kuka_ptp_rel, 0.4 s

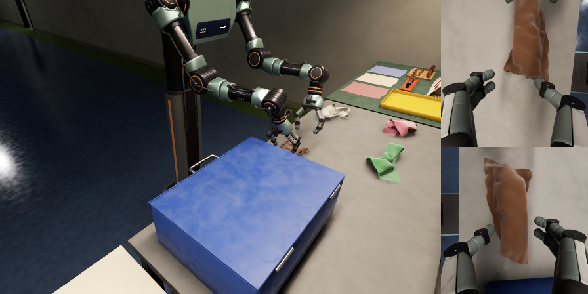R joints 28 -6 65 18 -86 0, 586 -99 900, 9 39 -92, 99 1 11, 66, tips 0 -42 146, 12 41 147, -12 41 147. L joints 31 -9 62 15 -85 4, 605 70 916, 11 -39 -92, -99 -2 -11, 66, tips 0 42 145, 12 -41 147, -12 -41 146. Torso joints 849. Base. Camera 950 -958 1458, -53 65 -54, 77 63 0

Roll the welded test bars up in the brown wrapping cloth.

R: PTP_REL {A1 1.44, A2 -2.41, A3 -2.49, A4 -2.64, A5 1.79, A6 1.45}
R: GRIP(66.0)
L: PTP_REL {A1 0.03, A2 0.07, A3 -0.06, A4 0.09, A5 0.02, A6 -0.03}
L: GRIP(66.2)
SET_base({forward -7.6, left -27.0, turn_left 0.74})
